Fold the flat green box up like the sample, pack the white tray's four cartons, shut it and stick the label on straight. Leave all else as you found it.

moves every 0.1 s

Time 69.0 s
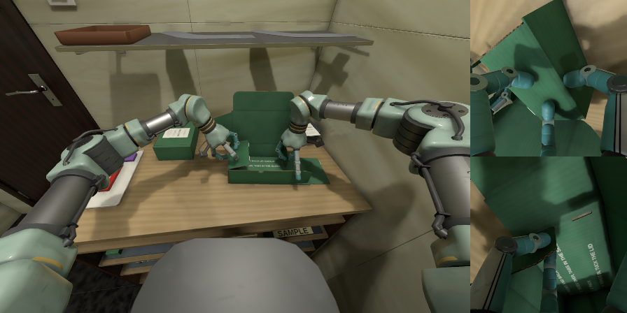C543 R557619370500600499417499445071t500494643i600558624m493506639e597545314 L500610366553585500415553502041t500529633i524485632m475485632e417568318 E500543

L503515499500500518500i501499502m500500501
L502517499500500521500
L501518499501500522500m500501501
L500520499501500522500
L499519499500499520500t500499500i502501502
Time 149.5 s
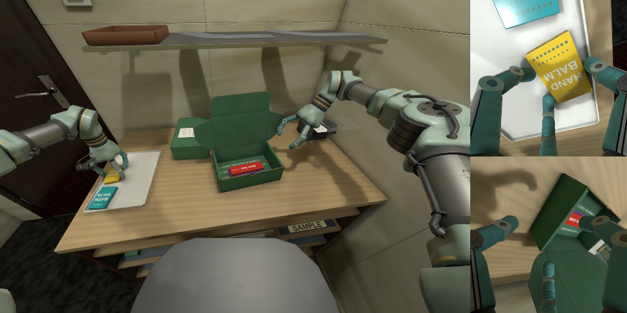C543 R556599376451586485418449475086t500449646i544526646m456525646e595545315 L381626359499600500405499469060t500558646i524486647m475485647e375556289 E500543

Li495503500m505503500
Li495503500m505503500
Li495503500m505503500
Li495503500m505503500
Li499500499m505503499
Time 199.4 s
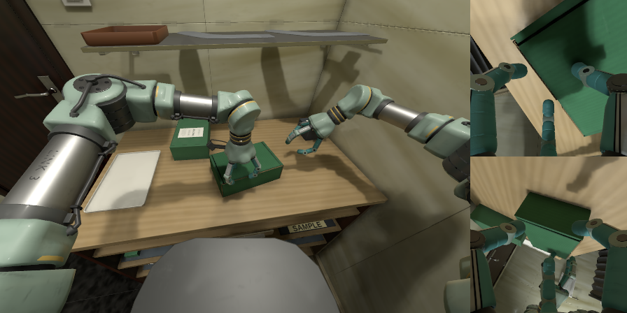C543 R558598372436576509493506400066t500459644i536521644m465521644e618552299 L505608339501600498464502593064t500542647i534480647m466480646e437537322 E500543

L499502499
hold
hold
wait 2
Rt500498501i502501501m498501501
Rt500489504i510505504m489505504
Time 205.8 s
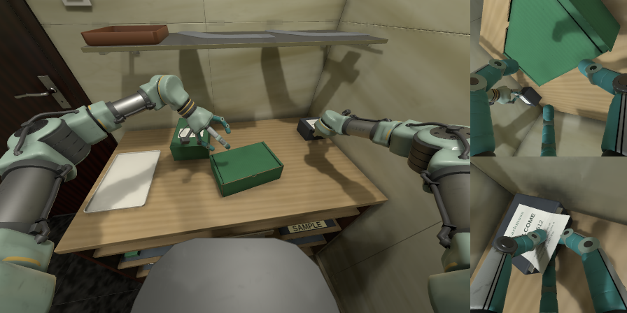C543 R609611415539558572512574434009t500487648i509506648m488508647e607555308 L489593366561579501421561499085t500551647i544474647m456475646e405555314 E500543

Rt500500499i494496499
Rt500506498i497498498m505496498
Rt500510496i496497496m509493495
Rt500509496i497498497m507494496
Ri498497498
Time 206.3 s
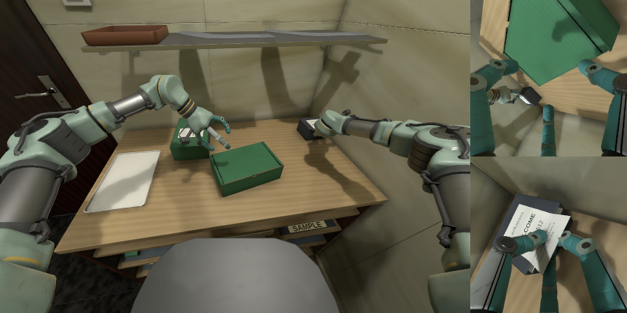C543 R609611415539558572512574434004t500489647i505505646m491507646e607555308 L489593366561579501421561499085t500551647i544474647m456475646e405555314 E500543

Rt500507497i496496497m504496498
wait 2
R499496498
R499492499
R499486501
R499480502i496496497m504494497e493489504 L499498498
R498473504t500507497i495496497m504492497e492488504 Le501497502
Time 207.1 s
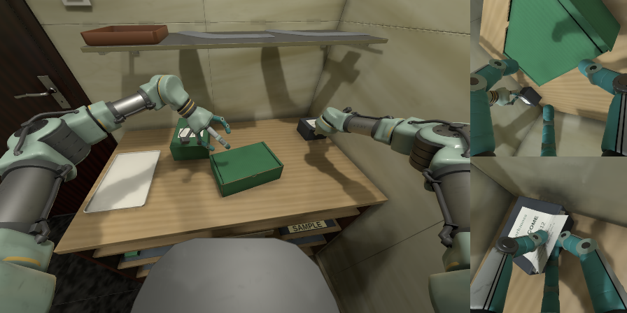C543 R609609416538558572512574434005t500490647i504505645m492513647e606553308 L489593366561579501421561499085t500551647i544474647m456475646e405555314 E500543

R497465504i495495497m506488495e493484503
R495454504t500505497
R494442501t500505497
R486448494499499500500t500506497i495495497
R474462486499498500500i495497497
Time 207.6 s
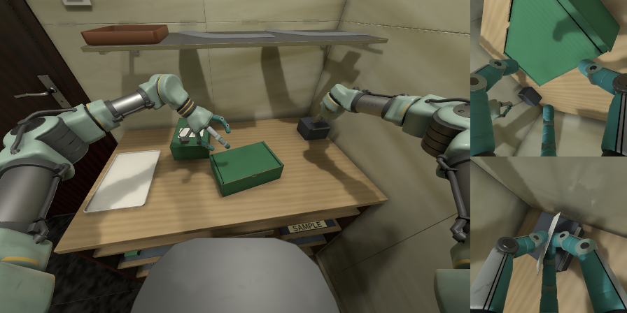C543 R607588417538558572512574434000t500492646i504503645m492506646e606541308 L489592366561579501421561499085t500551647i544474647m456475646e405553314 E500543

R462479477498497500500
R455489470498497500500
R452495467498497499500
R450498465498497499500e491482501
R450498465497497499500e488483503
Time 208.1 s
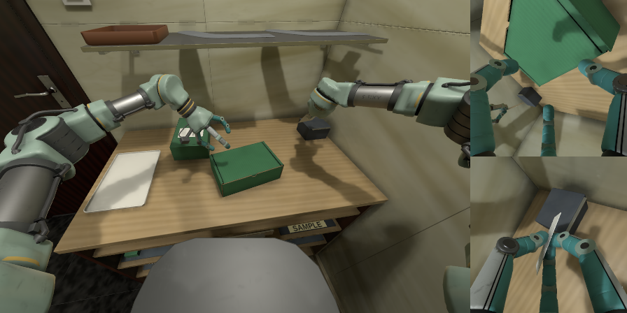C543 R586582405535559572516573433000t500492646i503504645m492506646e606532305 L489592366561579501421561499085t500551647i544474647m456475646e405553314 E500543

R450498466497497500500e485483504
R451499466497497500500e483487506
R450498466498497500500
R451498466498497499500
R450498466498497499500
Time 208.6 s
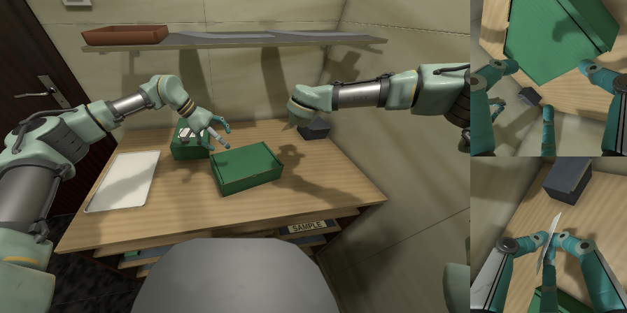C543 R563582389532562572520570431000t500492646i503504645m492506646e599524307 L489592366561579501421561499085t500551647i544474647m456475646e405554314 E500543

R451498466497497499500
R451498466497497500500
R451498466497497500500
R451498466498497500500
R451498466498497499500
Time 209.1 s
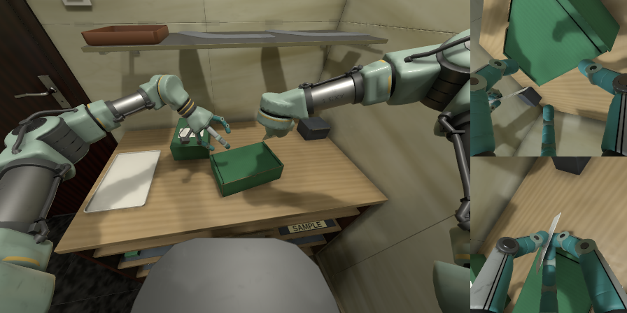C543 R539582373529564571524567430000t500492646i503504645m492506646e584517310 L489592366561579501421561499085t500551647i544474647m456475646e405554314 E500543

R451498466498497499500
R454499468498497500500
R459501471498497500500
R468507479498498500500
R479515489
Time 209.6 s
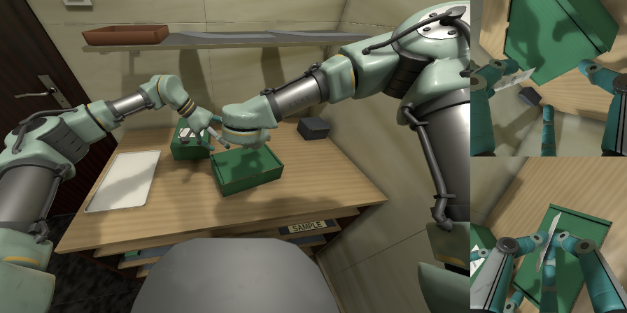C543 R520582360526566571528565429000t500492646i503504645m492506646e567514313 L489592366561579501421561499085t500551647i544474647m456475646e406554314 E500543

R490516496
R497510499
hold
Ri494498497m507495496
hold
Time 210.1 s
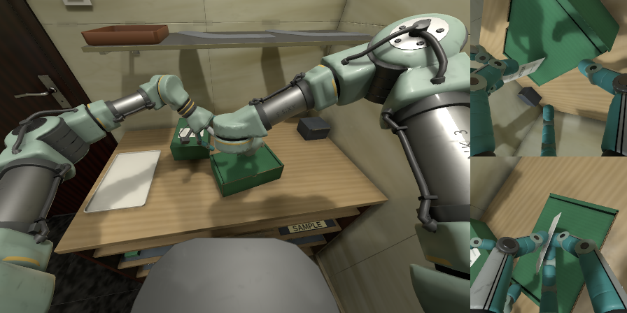C543 R516588358526566570528564429000t500492646i503504645m492506646e563517315 L489593366561579501421561499085t500551647i544474647m456475646e406554314 E500543

R501499499
hold
hold
R502500500
hold
R502499499
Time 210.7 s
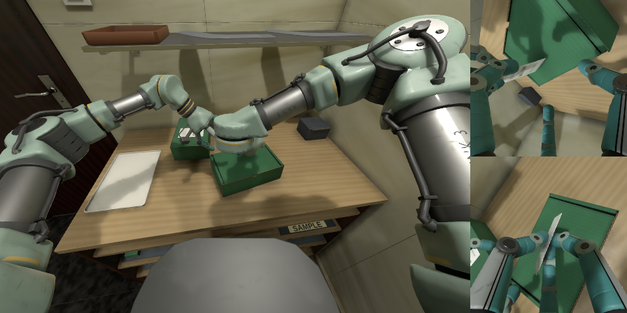C543 R516588359526566570528564429000t500492646i503504645m492506646e564517315 L489592366562579501421562499085t500551647i544474647m456475646e406554314 E500543

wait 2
R501499499
hold
R501505501499502502500
R500513503499504504500
R501518501499504504500
